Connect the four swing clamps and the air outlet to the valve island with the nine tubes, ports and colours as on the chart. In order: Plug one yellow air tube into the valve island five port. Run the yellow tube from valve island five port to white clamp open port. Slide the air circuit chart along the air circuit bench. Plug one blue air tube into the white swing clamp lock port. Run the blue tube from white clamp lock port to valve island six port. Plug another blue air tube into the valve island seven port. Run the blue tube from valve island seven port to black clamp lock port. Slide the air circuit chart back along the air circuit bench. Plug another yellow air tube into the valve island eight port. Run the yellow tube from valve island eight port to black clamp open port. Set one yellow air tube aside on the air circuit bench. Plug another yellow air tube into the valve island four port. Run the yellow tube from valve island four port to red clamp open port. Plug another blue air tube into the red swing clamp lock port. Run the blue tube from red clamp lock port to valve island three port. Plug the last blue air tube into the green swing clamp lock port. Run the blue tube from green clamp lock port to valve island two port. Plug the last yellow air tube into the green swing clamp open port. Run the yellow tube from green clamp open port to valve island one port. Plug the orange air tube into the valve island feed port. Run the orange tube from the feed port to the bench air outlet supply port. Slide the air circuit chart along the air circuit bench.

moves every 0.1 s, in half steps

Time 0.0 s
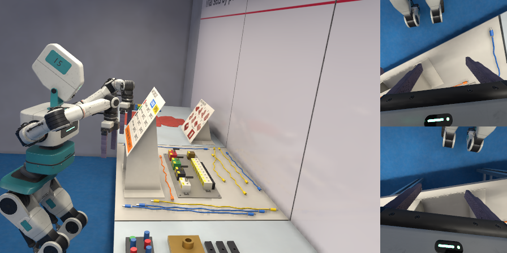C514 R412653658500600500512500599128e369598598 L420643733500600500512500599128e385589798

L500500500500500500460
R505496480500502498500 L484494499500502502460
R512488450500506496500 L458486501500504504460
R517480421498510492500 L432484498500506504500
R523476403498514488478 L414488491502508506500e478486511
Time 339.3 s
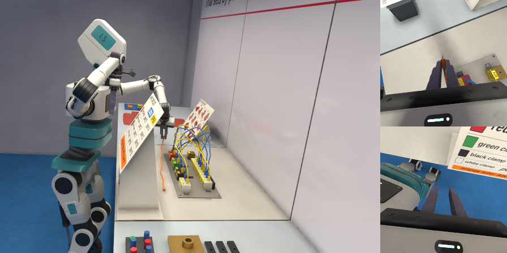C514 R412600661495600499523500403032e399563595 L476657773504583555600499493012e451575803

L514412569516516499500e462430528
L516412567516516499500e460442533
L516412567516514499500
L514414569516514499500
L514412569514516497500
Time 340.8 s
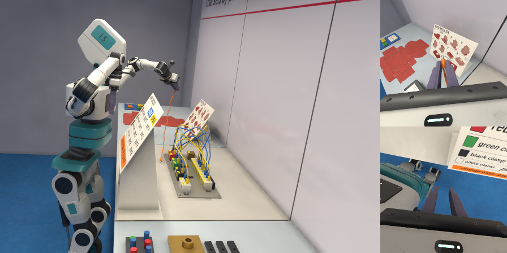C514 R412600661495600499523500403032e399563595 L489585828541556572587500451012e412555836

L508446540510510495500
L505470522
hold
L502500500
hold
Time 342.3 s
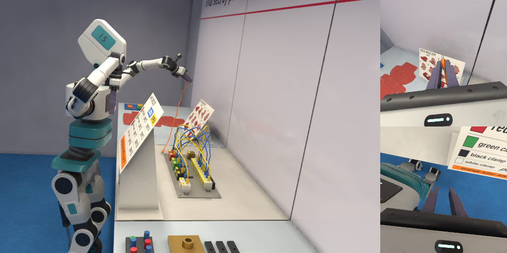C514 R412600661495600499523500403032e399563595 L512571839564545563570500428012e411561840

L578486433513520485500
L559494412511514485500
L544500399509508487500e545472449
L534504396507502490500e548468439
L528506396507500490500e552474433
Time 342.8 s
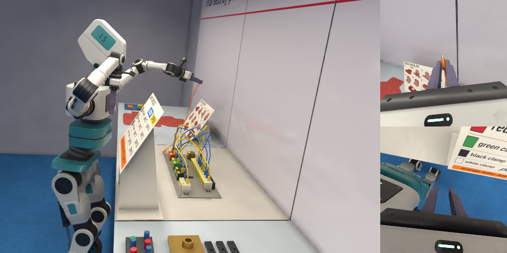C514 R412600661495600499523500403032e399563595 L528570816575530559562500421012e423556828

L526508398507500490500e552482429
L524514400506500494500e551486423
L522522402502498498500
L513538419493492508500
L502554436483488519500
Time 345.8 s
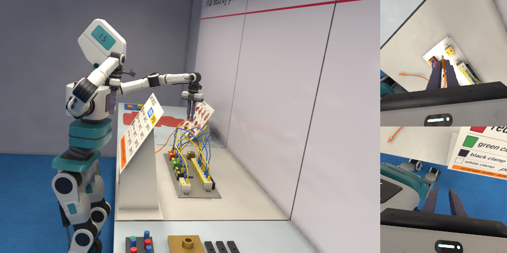C514 R412600661495600499523500403032e399563595 L515626762499600496595500468012e451574800

L520540467467482510500
L524540466466482508500
L526538468468482506500
L526536466468482504500
L526536464466482504500
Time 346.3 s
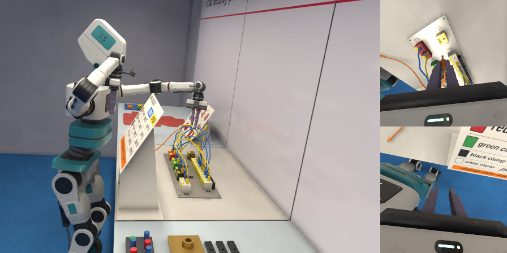C514 R412600661495600499523500403032e399563595 L521636753494594466599500484012e454585799

L524536464466482502500
L520536463466482500500
L518534461464484500500
L515532459464484500500
L513532455466484500500
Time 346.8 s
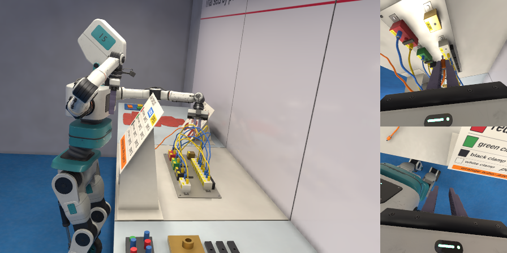C514 R412600661495600499523500403032e399563595 L526646742500578437600500500012e453598805

L511530455466484498500
L509530455464484496500
L509528455464484496500
L509530457466486496500
L506538468476488495500
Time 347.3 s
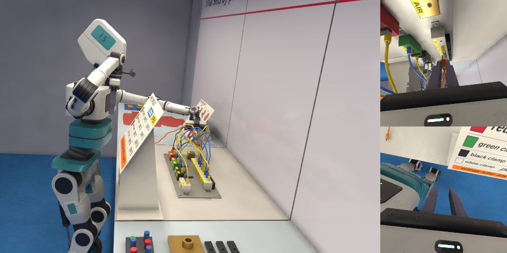C514 R412600661495600499523500403032e399563595 L529654730512553416599500515012e449614811

L503548480484492497500
L502550492492496498500
L502546496
L500528500
hold
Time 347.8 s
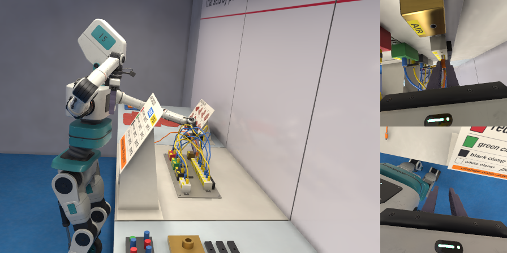C514 R412600661495600499523500403032e399563595 L529665727516547413598500519012e447623809

L500500502
hold
hold
hold
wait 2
L500504498
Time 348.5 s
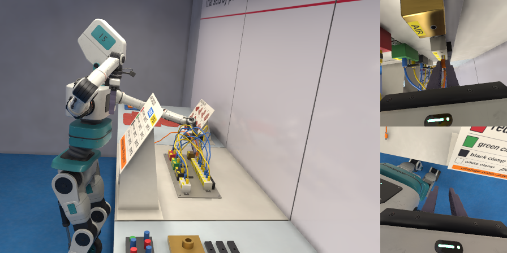C514 R412600661495600499523500403032e399563595 L529665727517547413598500519012e447622809

L500510498
L502512498
L500510498
L500512498
L500512500
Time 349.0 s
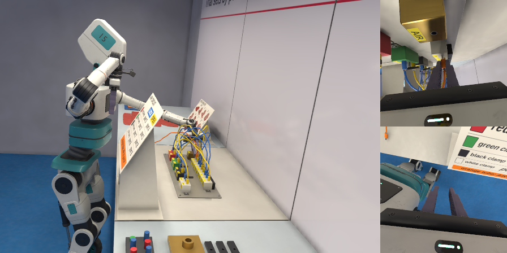C514 R412600661495600499523500403032e399563595 L529668727516547413598500519012e447624808

hold
hold
hold
L500516502
L500526502
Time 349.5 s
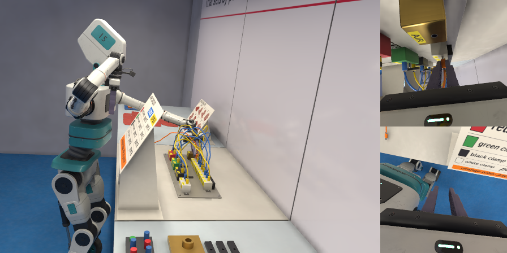C514 R412600661495600499523500403032e399563595 L529669727516546413598500518012e447624807

L500534500
L500538500
L500538500
hold
L502524500
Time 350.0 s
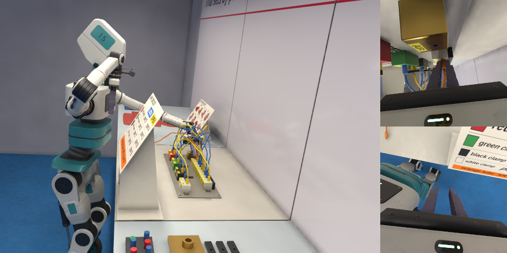C514 R412600661496600499523500403032e399563595 L529671727517544412598500519012e447626806

L500518500
L500516500
hold
hold
L502506500
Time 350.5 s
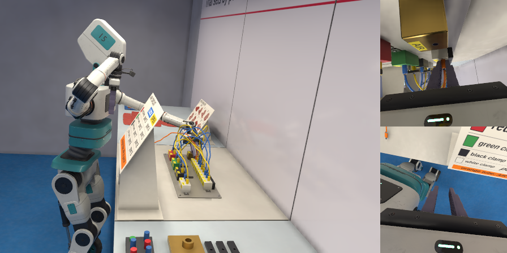C514 R412600661495600499523500403032e399563595 L529671727517545412598500519012e447626806

L500498500
L500496500
L500496500500500500510
L500496500500500500509
hold
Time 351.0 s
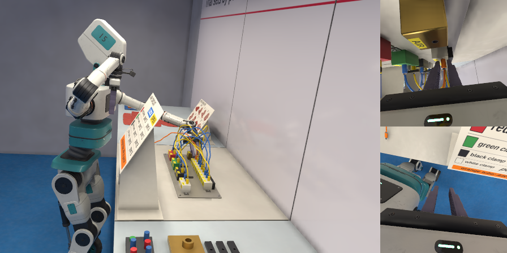C514 R412600661495600499523500403032e399563595 L529670727517547413598500519022e447625807

hold
L500498504
L497482518
L492464535
L485454551500502500500
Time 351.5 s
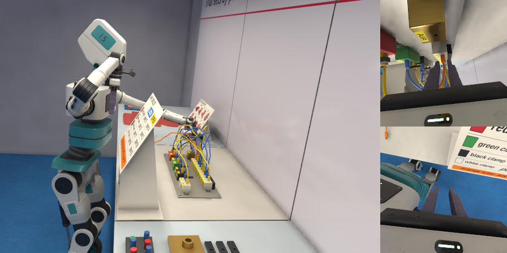C514 R412600661495600499523500403032e399563595 L528665732517547413598500519021e446623811

L478454565500504500500
L469456580502508500500
L459460587506512502500
L449476581510520501500
L444494570516528501500
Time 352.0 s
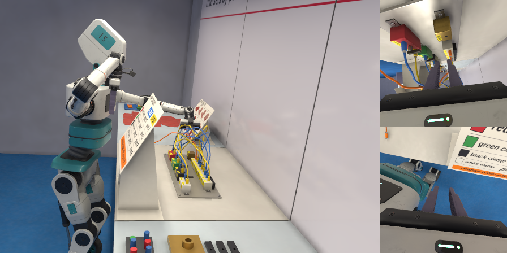C514 R412600661495600499523500403032e399563595 L517656753507552415600499507021e440616825

L445508553520534501500
L449514545520536501505
L448516541520534501500
L449516543520534499500
L449516545522534497500
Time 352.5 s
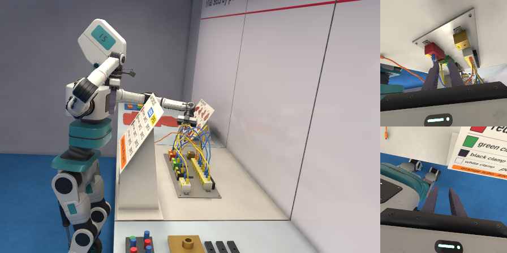C514 R412600661495600499523500403032e399563595 L505659765484566426598500479027e441611826

L451516543520534495500
L450516541518534493500
L448514535518534493506
L442514528516534493500
L433514520514536493500
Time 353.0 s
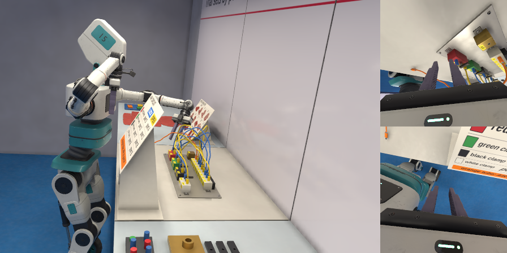C514 R412600661495600499523500403032e399563595 L489663776468579448584499446032e438608830

L427516511512538493500
L422516501510538495500e477492523
L415516491506536496500e479490523
L411514481504538496500e477498521
L404516472504538498500
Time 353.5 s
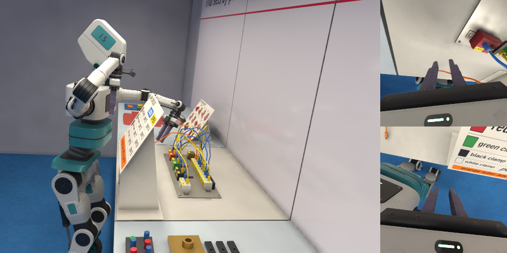C514 R412600661495600499523500403032e399563595 L466667774458585468560500420032e432606837

L402516464502538498500
L402516464500538500500
L406516464500538500500
L416516469502538498500
L428514474502538496500
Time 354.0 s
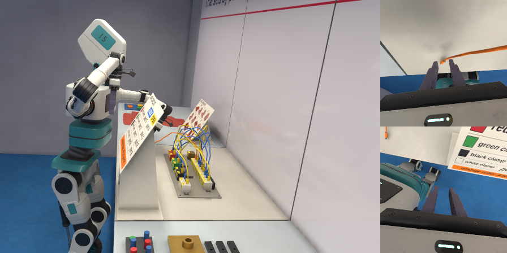C514 R412600661495600499523500403032e399563595 L441672765452586486528500404032e431609837

L445514481502538494500
L457514489500536494500
L472512494500536492500
L484512499499534490500
L492508502499530490500
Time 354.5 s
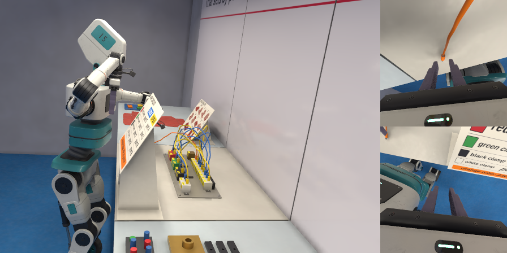C514 R412600661495600499523500403032e399563595 L432675763457590502494500400032e435610833

L496506502500522492500
L500504502500512496500
hold
hold
hold
L500504500500502492500
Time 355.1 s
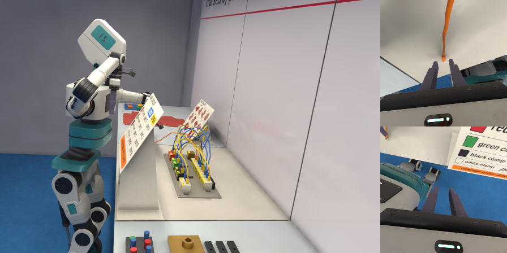C514 R412600661495600499523500403032e399563595 L432676763460591505487500401032e436611831

L500510500497506484500e494490506
L498516498497508478500
L498518498496510474500
L498516498494510474500
L500514500495508476500
